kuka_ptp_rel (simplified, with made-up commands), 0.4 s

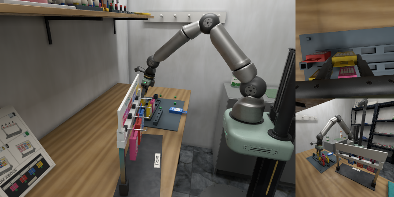R joints 20 36 12 98 -8 32 -5, 628 -106 125, 26 0 -97, 0 -100 0, 51. Torso joints 519. Base. Camera 306 994 573, 24 -89 -38, -96 -26 1

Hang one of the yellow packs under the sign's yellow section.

PTP_REL {A1 -2.43, A2 -10.42, A3 0.79, A4 3.13, A5 0.40, A6 8.67, A7 1.61}
GRIP(47.2)
